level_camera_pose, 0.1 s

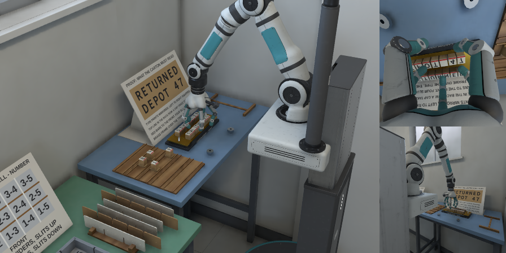R 25 1134 1923, 0 100 0, -100 0 8, 84, tips 0 -56 147, 45 -15 147, 26 37 147, -28 39 147, -44 -14 147. Base. Camera 1220, 0 51 86, 100 1 0
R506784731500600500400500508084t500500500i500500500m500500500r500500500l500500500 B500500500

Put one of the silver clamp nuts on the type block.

R507784728500600500400500495063t500510500i488504500m493490500r507490500l511503500
